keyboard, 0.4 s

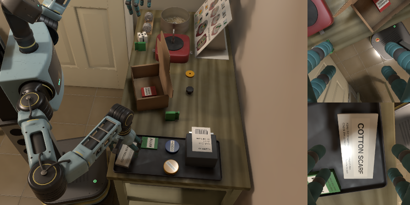R -108 987 561, 0 100 0, -96 0 28, 83, tips 19 -49 131, 19 50 131, -19 50 131, -19 -49 131. L -54 667 1053, 6 99 -8, -51 -4 -86, 65, tips 19 41 131, 19 -41 131, -19 -41 131, -19 41 131. Base. Camera 1040, 0 78 63, 100 0 0

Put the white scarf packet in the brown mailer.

R> d7 f22 s3 x26 thumb 0 12 1 index 0 -10 0 middle 0 -11 0 ring 0 10 0
